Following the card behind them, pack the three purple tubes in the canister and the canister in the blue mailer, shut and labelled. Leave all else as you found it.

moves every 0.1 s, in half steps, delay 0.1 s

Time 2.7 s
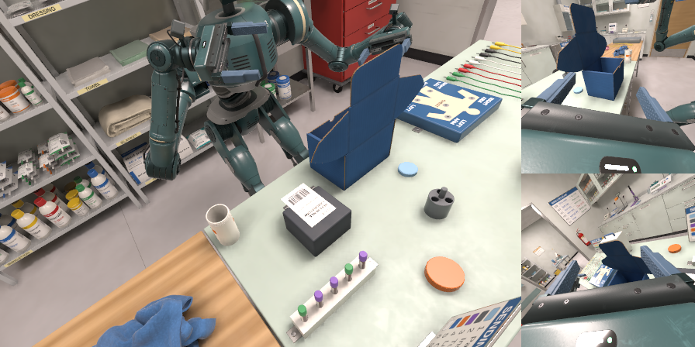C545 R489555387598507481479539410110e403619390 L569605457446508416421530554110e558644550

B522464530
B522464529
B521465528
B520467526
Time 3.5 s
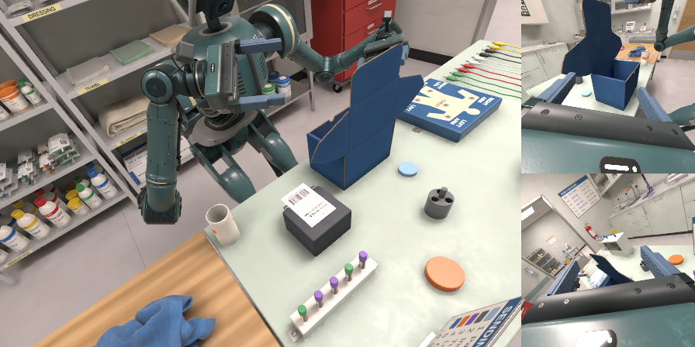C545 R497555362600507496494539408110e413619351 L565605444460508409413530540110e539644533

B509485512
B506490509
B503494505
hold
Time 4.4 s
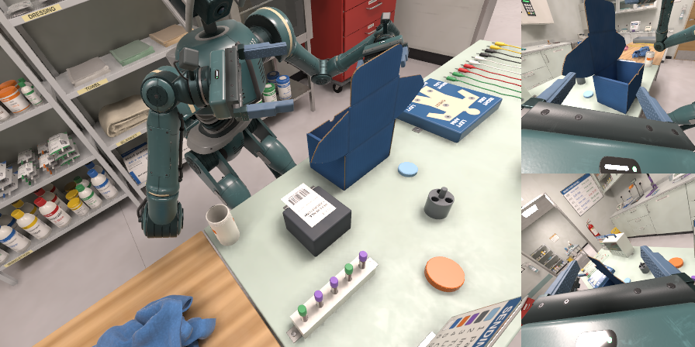C545 R499555357600507500497539408110e416619342 L565605441463508407412530537110e535644529

R506522454481482522460 L529550459517498508500
R508530435476474531460 L538564442523502511500
R508534426471470535500 L537568432525506511500
R506536422469470536500 L536568424525512509500
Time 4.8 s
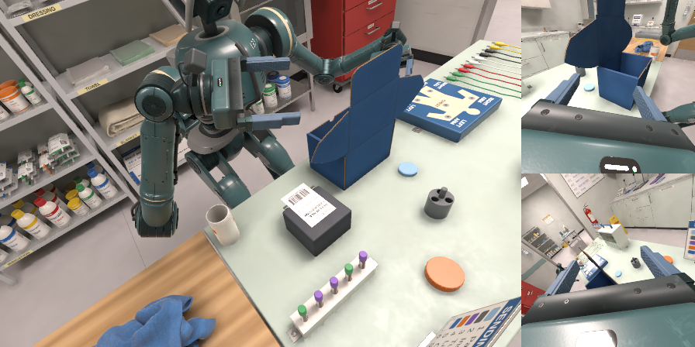C545 R501559349597522510503528404109e414615340 L570613434463515409411521540091e539642525

R506536420469470538462e535442482 L533562420525516507500
R507534418469470538500 L527554417526518503500
R506534420469470536500 L522550412528520500500
R503530432474476531500e531436492 L514544407529518492500
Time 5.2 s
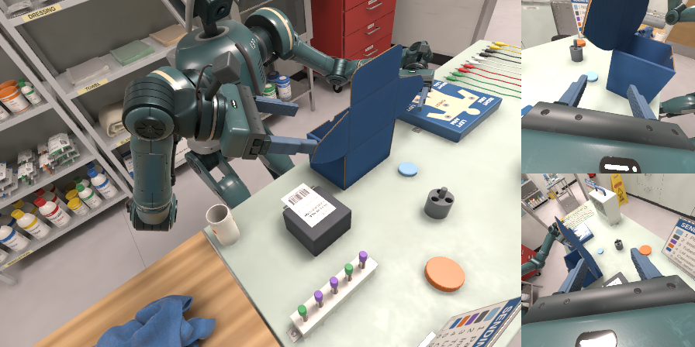C545 R502567332583551523521510403073e421603336 L577627417452529417415507552072e550636508

R501524446479482523500e517448496 L510538407530516486500
R500512468488490513500e508464497 L504530420528512484500
L498522435522508485500
L497512463511502491500
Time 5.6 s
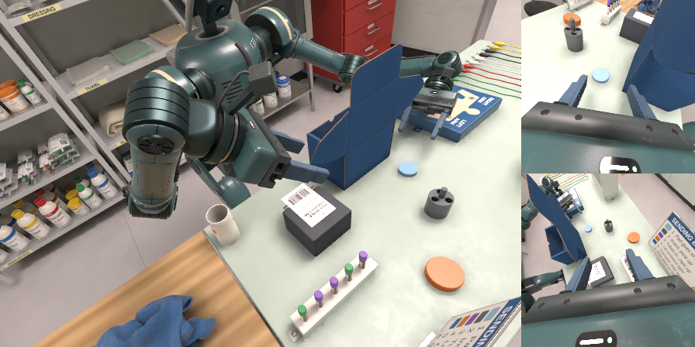C545 R502572320569568526535501406062e425591335 L580635398445549432423500563072e557625486

hold
L502500500
L502500500
hold
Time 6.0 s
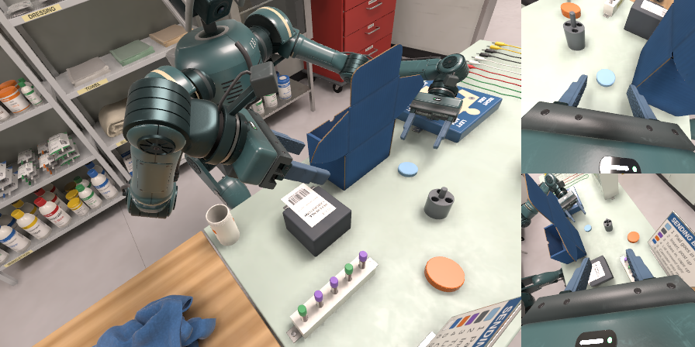C545 R502572320569568526535500406062e425591335 L579636393446554436423500564072e557622481

L496502498500500500494
L484520482
L472540466
L465550459
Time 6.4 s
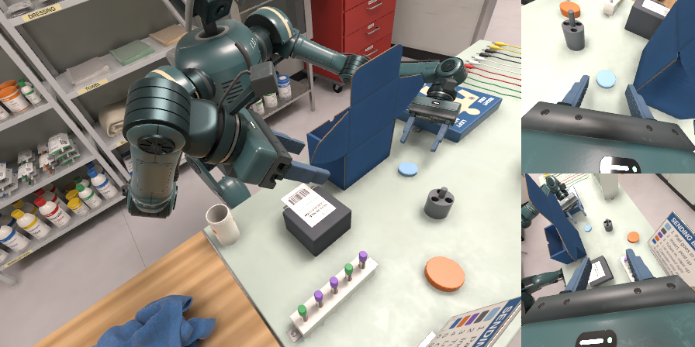C545 R502572320569568525534500406062e425591335 L577639390446554435423500564066e557623480

L465548459
L472538466
L483526476
L491514489
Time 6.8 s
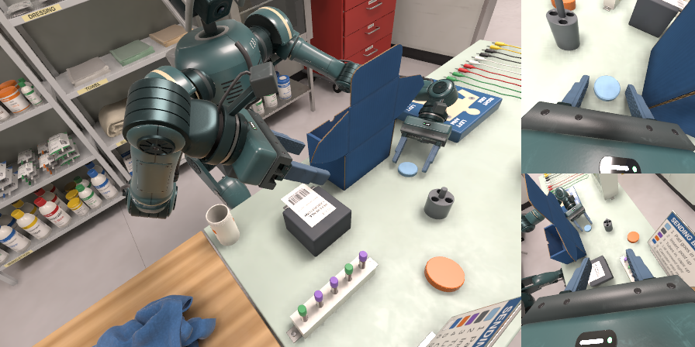C545 R502572320569568525534500406062e425591335 L571649382446554436423500564066e552627474

hold
L500500500
L500498500500500500479
hold
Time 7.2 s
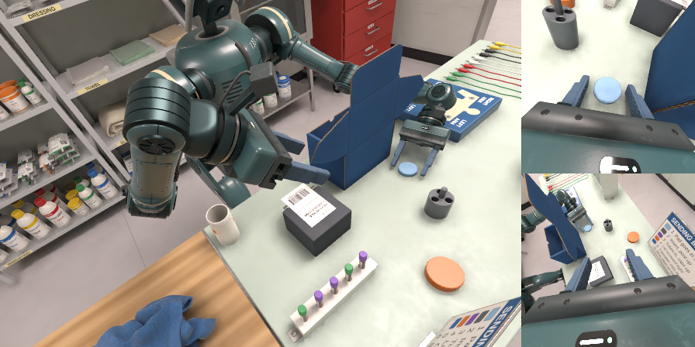C545 R502572320569568525534500406062e425591335 L571649382446554435423500564066e552627474

hold
L500500500
hold
hold
Le505496505
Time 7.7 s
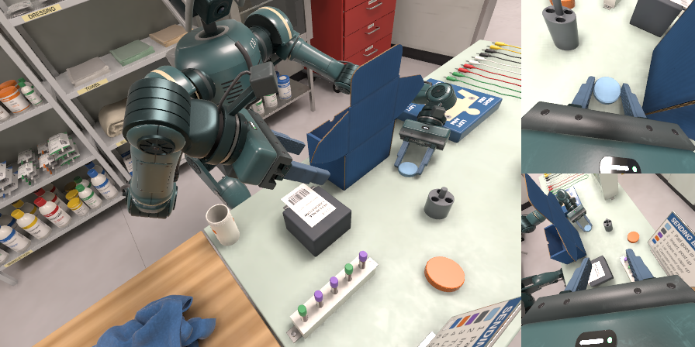C545 R502572320569568526534500406062e425591335 L570649381446554435423500564047e552627474

Le517484512
L502500500e522476517
Le524474517
Le522472517
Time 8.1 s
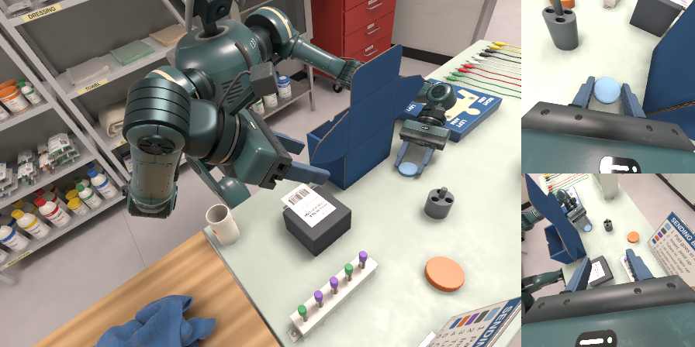C545 R502572320569568525534500406062e425591335 L570649381446554436423500564047e554624476

L502500500500500498500e520470515
Le519468512
L502500500e517468510
Le515468508
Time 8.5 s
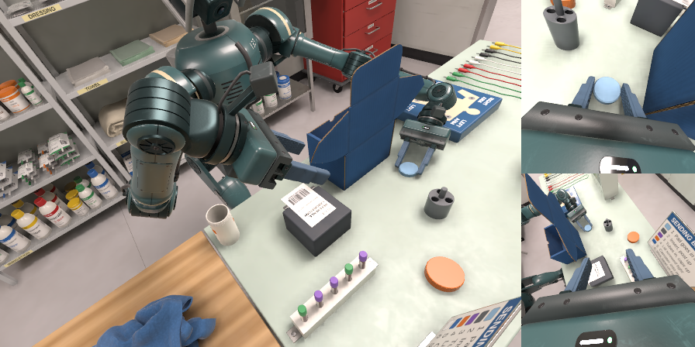C545 R502572320569568526534500406062e425591335 L570649381446555436423500564047e559618479

L502500500e513468506
L502500502e513468506
Le512466504
hold
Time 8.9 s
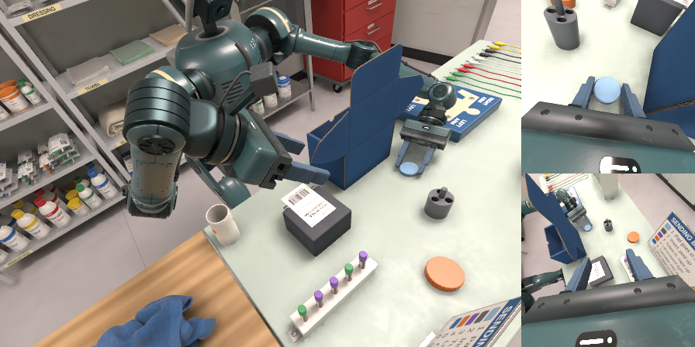C545 R502572320569568525534500406062e425591335 L570649381446554436423500564047e563609481

hold
hold
hold
L507474509
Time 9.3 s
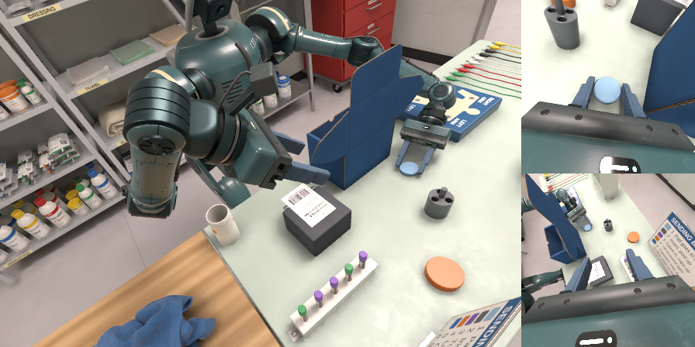C545 R502572320569568526534500406062e425591335 L570649382446554436423500564047e563609481

L513450522e515472526
L519450539500504502500e516470528
L519464553501508504500
L527470574501510506500
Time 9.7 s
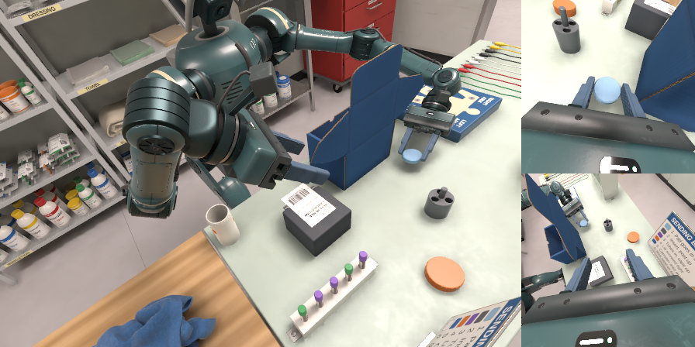C545 R502572320569568525534500406062e425592335 L573641388444554437425499566047e565604485

L531470591501512506500
L529466601501510504500
L523462602501510504500
L515454601502510502500
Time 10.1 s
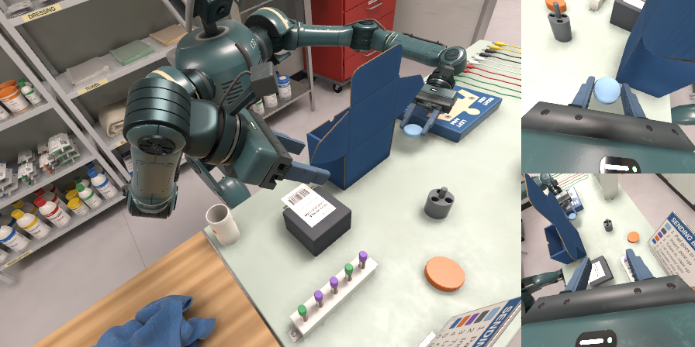C545 R502572320569568526534500406062e425591335 L579634407438553442430496571047e567602496

L506446596500510502500e501472569
L487436585500510502500e497466572
L469430571500510502500
L446428545500508500500
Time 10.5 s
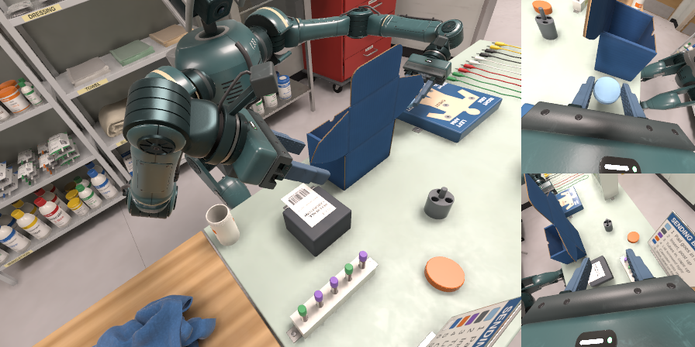C545 R502572320569568526534500406062e425591335 L578622427434552446435495576047e567596512

L427430521500508500500
L412440497
L406448480500506500500
L403460467500506500500
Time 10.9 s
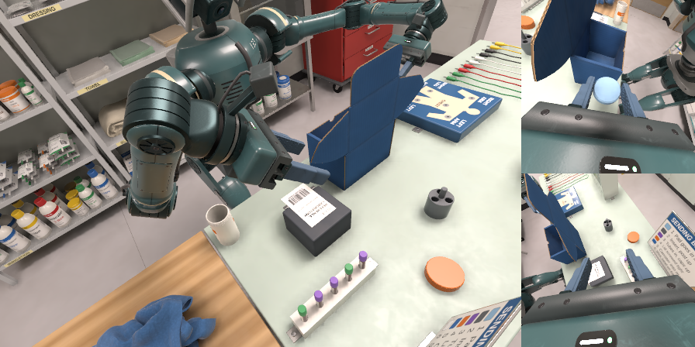C545 R502572320569568526534500406062e425591335 L559607429431553450439496579047e565591523

L402468459500504500500
L403476455500502500500e507488477
L403482451500502500500e508490469
L404490447498502498500e510494455
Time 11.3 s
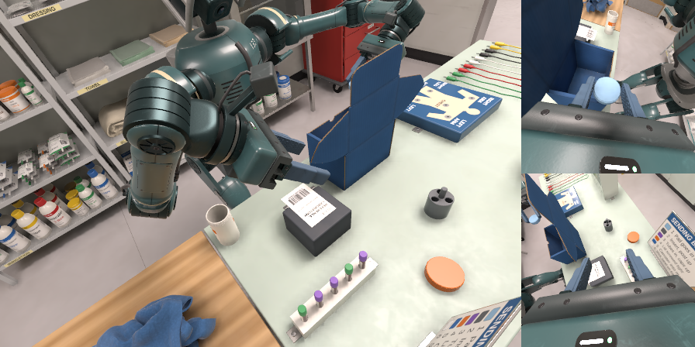C545 R502572320569568526534500406062e425591335 L541602421431554452441496580047e566590520

L404494445498502498500e511492449
L405498443e510492441
L407502442500502500500e509488433
L407508440e506488424
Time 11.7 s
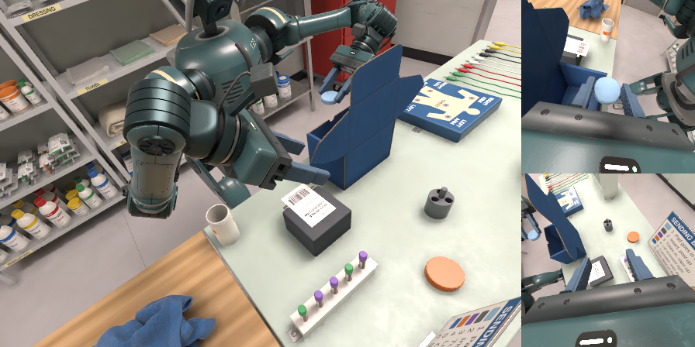C545 R502572320569568526534500406062e425592335 L520601409431554452442497581047e568588509

L409512440498502498500
L411514440
L411518438
L411522436
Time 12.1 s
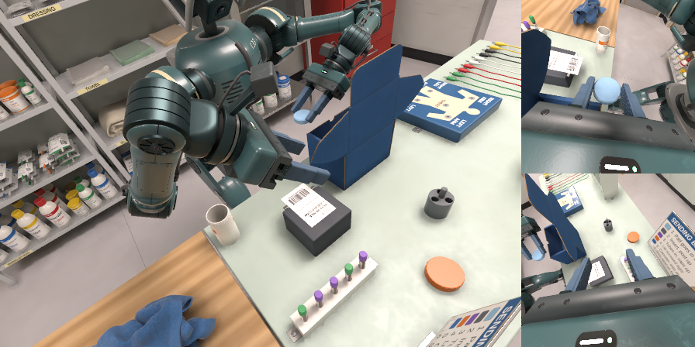C545 R502572320569568525534500406062e425591335 L498604394430554453443498582047e567585487

L415524437498498498500
L416526435
L418528431498500498500e462484406
L420530429
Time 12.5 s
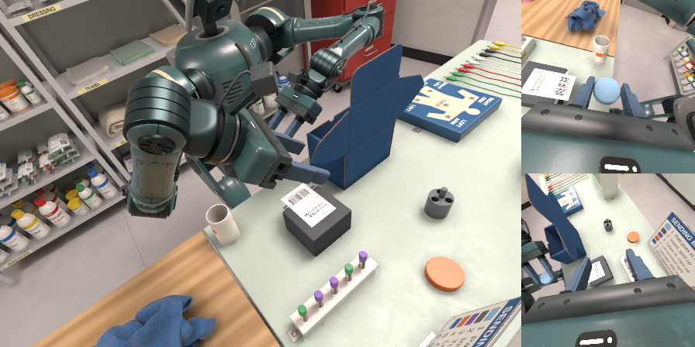C545 R502572320569568525534500406062e425591335 L479609380431555453443499582047e561582467

L423532427
L427532426498498498500
L431530423
L443524428
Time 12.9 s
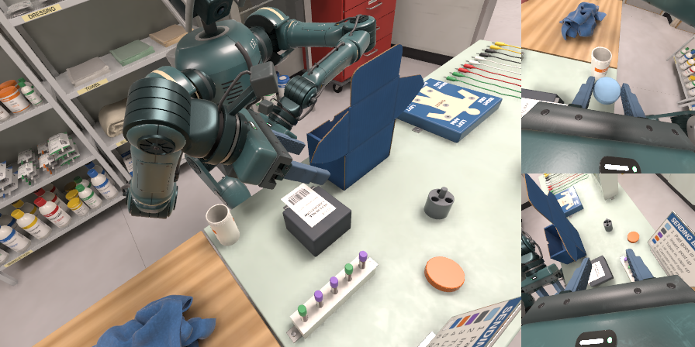C545 R502572320569568525534500406062e425591335 L463615365431555453443499582047e549583448

L455520442498498500500
L476512465
hold
hold
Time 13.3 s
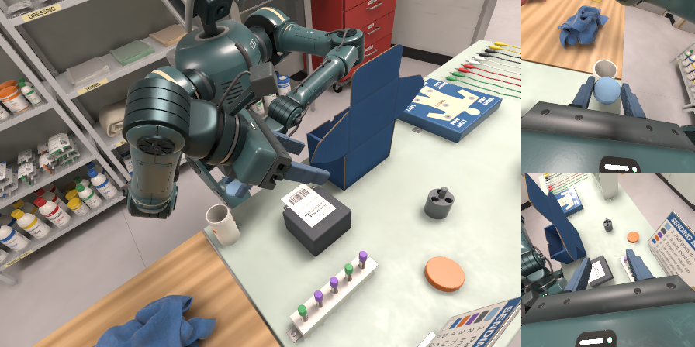C545 R502572320569568525534500406062e425591335 L456618357431555452443500582047e542585441

hold
hold
hold
L480502483e480494483
L458504464
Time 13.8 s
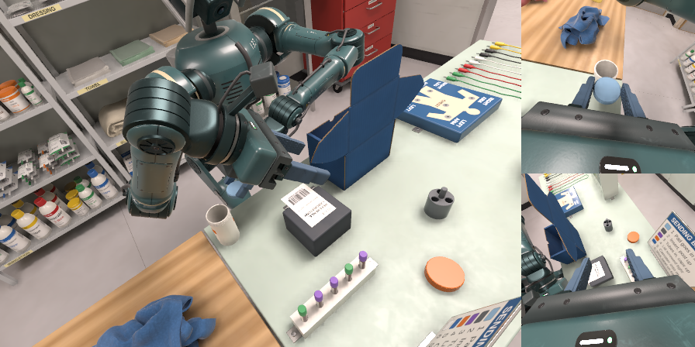C545 R503572320569568526534500406062e425591335 L455618355431554452443500582047e540585440

L443506456
L445508457
L462512467
L480520483
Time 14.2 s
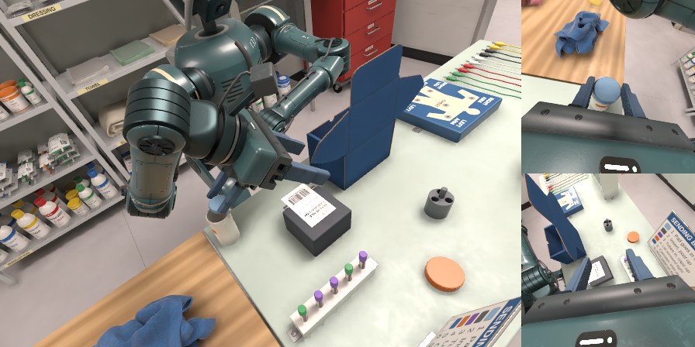C545 R502572320569568525534500406062e425591335 L445620347431554452443500582047e531586433

L493522493
L498520498
L500512500
hold
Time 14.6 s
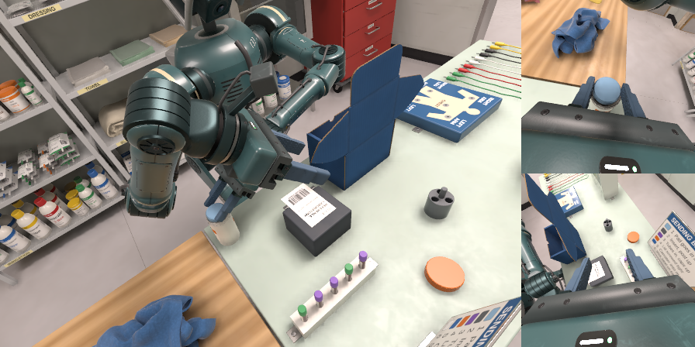C545 R502572320569568525534500406062e425591335 L444624346431554452443500582047e527590431

hold
hold
L500500500500500500513
hold
hold
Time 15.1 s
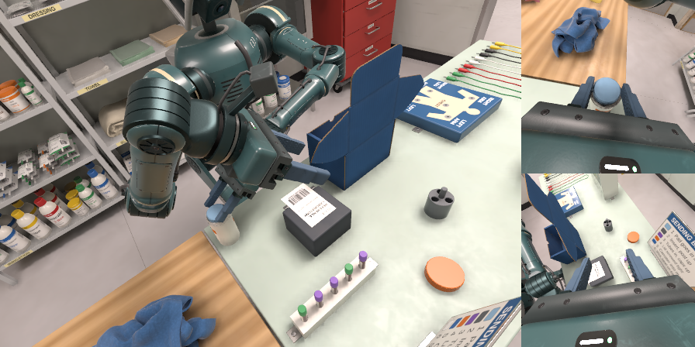C545 R502572320569568525534500406062e425591335 L444624346431554452443500582053e527590431

hold
hold
hold
Re490494499
Re476484497
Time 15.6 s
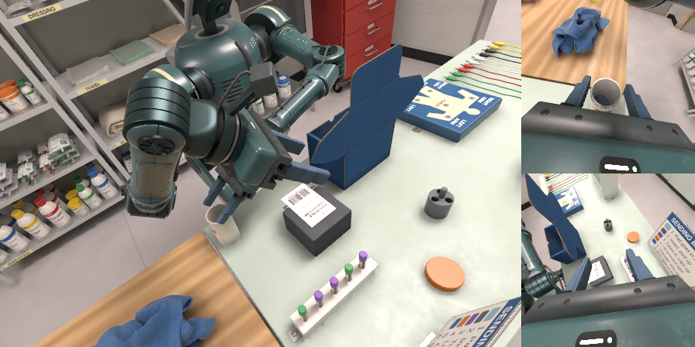C545 R502572320569568526535500406062e424591335 L444624346431554452443500582060e527590431

R500500500498500500500e460474497
Re460468497
R500500500500500500500e464468499 Le500500500
Re467468502
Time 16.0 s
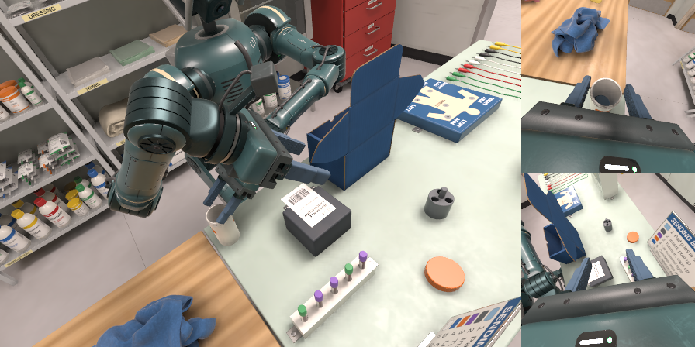C545 R502572320569568525535500406062e418586335 L444624346431554452443500582060e527590431

Re471470502
Re475470503
Re473464505
Re477466505
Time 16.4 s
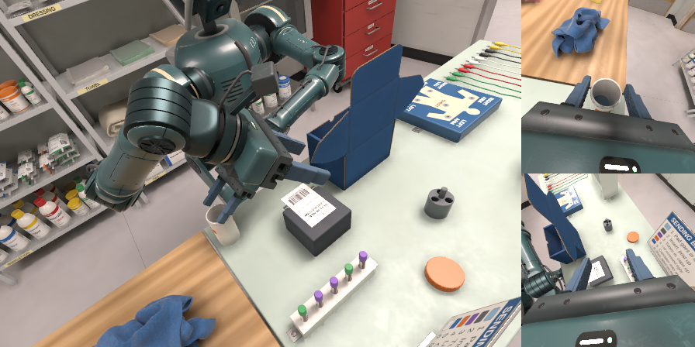C545 R502572320569568525534500406062e410578335 L444624346431554452443500582060e527590431

Re481470506
Re483470506
Re483468508
Re485468508
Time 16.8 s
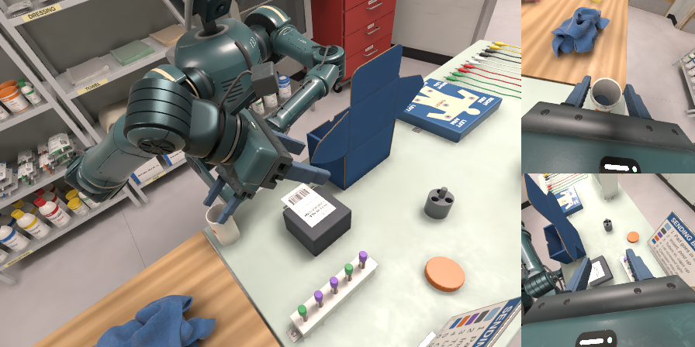C545 R502572320569568525534500406062e407573336 L444624346431554452443500582060e527590431

Re487470508
Re489470509
Re489470511
Re491468511
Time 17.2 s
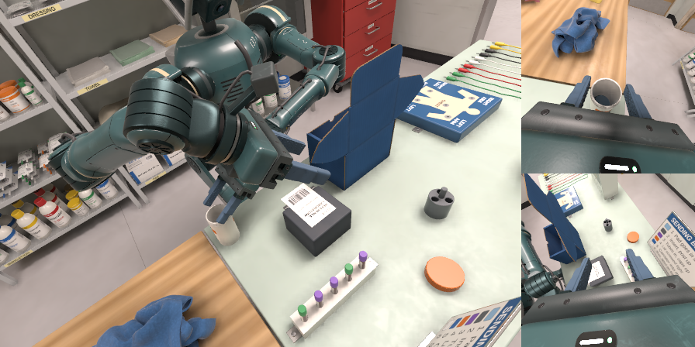C545 R502572320569568525534500406062e404564339 L444624346431554452443500582060e527590431

Re493468511
hold
hold
R500502500
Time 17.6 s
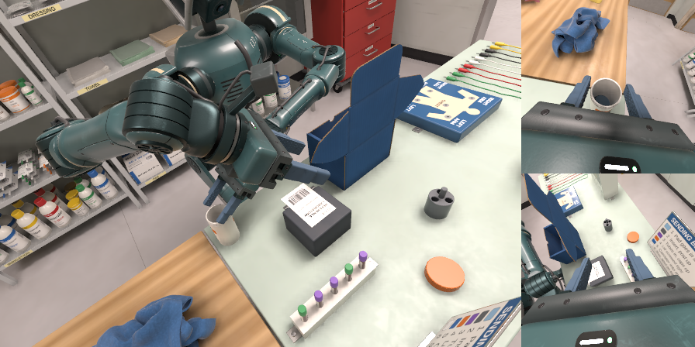C545 R502572320569568525534500406062e403560340 L444624346431554452443500582060e527590431

hold
hold
R527518512 L502468502498504498534
R556536521 L505434511497510496500
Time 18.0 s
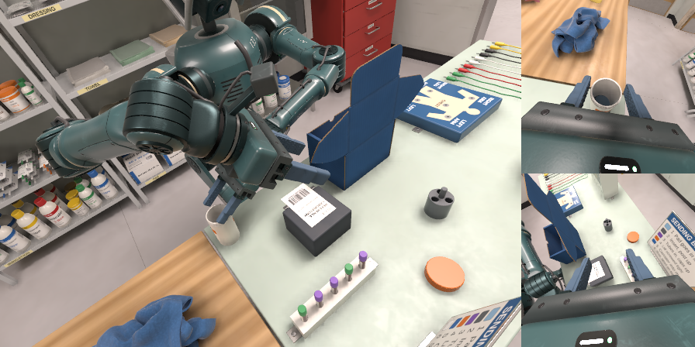C545 R504573321569568525534500406062e404561340 L444622346431555452443501582063e527589431

R579548530e545494496 L516424530493518493500
R586554533 L528432552491524491500
R590556536 L541448574491524493500
R590556534 L549466591493520495500e575484556
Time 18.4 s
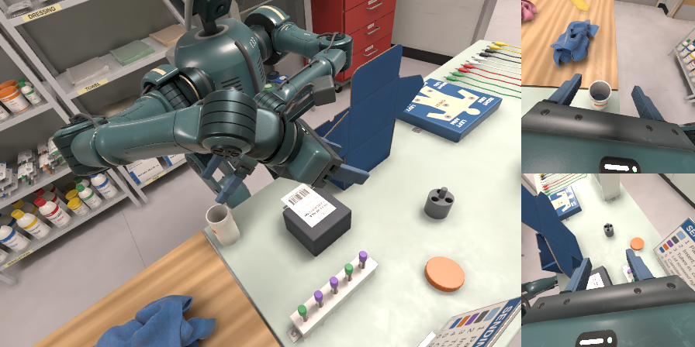C545 R520583327569568525535500406062e411560339 L448608354428556458455508589094e532584434

R590556534500500500500 L554484598495514495500
R590556534 L554498600496508498500
R590556534 L554512598500506500500
R590556534 L554522598500504500500
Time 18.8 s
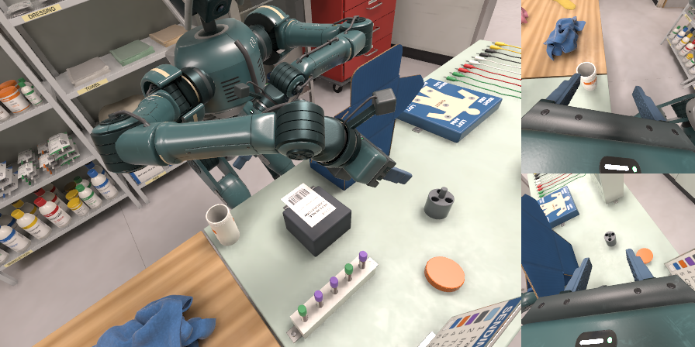C545 R542596335568568525535500406062e431563339 L461606378426556463463513592094e552583452

R590556534 L554532596
R590556534e588522523 L552540594
R590556534e589524532 L551548591502498502500e543524602
R588554534 L551552589502494502500
